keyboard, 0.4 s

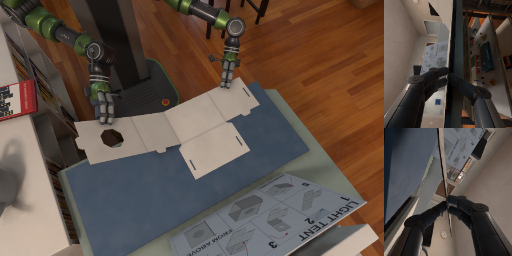R -255 696 339, 32 -12 -94, 49 -83 27, 0, tips 0 -7 144, 12 6 146, -12 6 146. L 134 813 551, -20 0 -98, 0 100 0, 0, tips 0 6 144, 12 -7 146, -12 -7 146. Base. Camera 826, 1 91 42, 100 -1 0

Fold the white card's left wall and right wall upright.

R> d53 r54 w28 k10 j20
